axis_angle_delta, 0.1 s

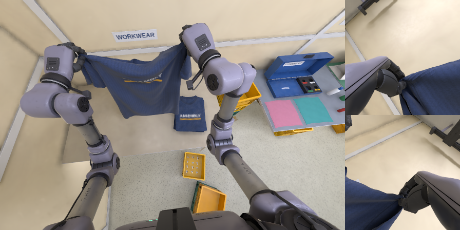R 609 -96 709, 81 6 -59, 52 40 75, 0, tips 14 43 123, 21 55 125, 5 55 125, -11 50 122, -29 51 109. L 609 290 679, 78 0 -63, -63 12 -77, 0, tips 15 -49 121, 22 -60 126, 5 -58 125, -11 -53 122, -29 -54 109. Base. Camera 216 -6 1005, 36 -4 -93, -11 -99 0

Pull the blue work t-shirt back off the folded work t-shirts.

right position: 0.9 0.2 -0.1; rotation: -0.13 -0.99 0.00 0.9; thumb: 0.8 3.8 -2.4; index: -0.2 -2.3 -1.2; middle: 0.0 -1.1 -0.6; ring: 0.0 0.0 0.0; little: 0.0 0.0 0.0
left position: 0.9 0.5 0.0; rotation: -0.05 -1.00 0.06 0.3; thumb: 0.7 -3.1 -2.1; index: -0.2 2.6 -1.1; middle: 0.0 1.3 -0.6; ring: 0.0 0.0 0.0; little: 0.0 0.0 0.0
base: 0.0 0.0 0.0
